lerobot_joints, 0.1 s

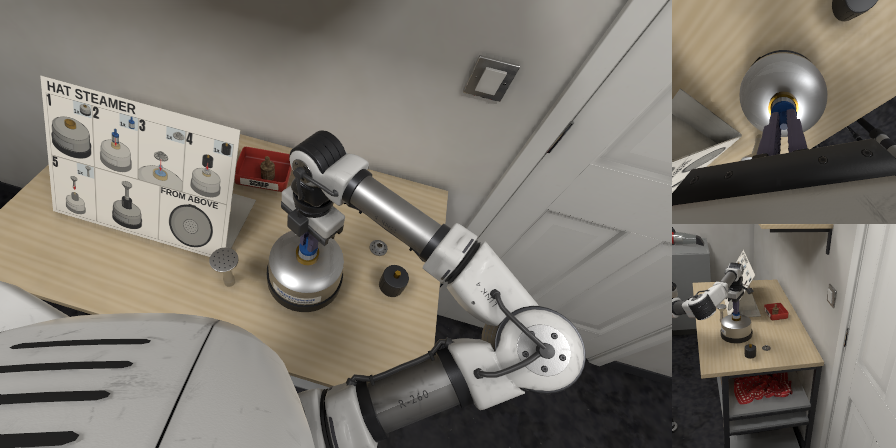R joints 53 111 -71 127 -62 92 -86, 576 96 952, 0 0 -100, -30 -96 0, 10. Torso joints 529. Base. Camera 223 -55 1548, 57 17 -81, 44 -89 12
{"j1.pos": 53.3, "j2.pos": 110.9, "j3.pos": -71.2, "j4.pos": 126.5, "j5.pos": -62.4, "j6.pos": 91.9, "j7.pos": -85.6, "grip.pos": 9, "t1.pos": 529.2, "forward.pos": 0.0, "left.pos": 0.0, "turn_left.pos": 0.0}

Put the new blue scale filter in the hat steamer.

{"j1.pos": 53.1, "j2.pos": 109.8, "j3.pos": -73.5, "j4.pos": 128.0, "j5.pos": -64.7, "j6.pos": 90.3, "j7.pos": -85.0, "grip.pos": 0, "t1.pos": 529.2, "forward.pos": 0.0, "left.pos": 0.0, "turn_left.pos": 0.0}
